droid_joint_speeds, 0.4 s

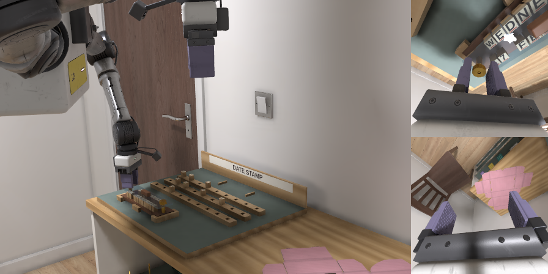R joints 139 75 -120 126 -70 98 -131, 365 -367 1401, 0 0 -100, 0 100 0, 94. L joints 1 81 -73 119 27 -41 -135, 141 428 917, 0 0 -100, -36 -93 0, 29. Torso joints 661. Base. Camera 332 -1241 1513, 4 96 -26, 100 -5 -4

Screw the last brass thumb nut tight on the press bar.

[0.00, 0.00, 0.00, 0.00, 0.00, 0.00, 0.00, 0.00, -0.22, -0.01, 0.25, 0.00, 0.05, -0.02, 1.95, 0.70, 0.000, 0.000, 0.000, 0.000]
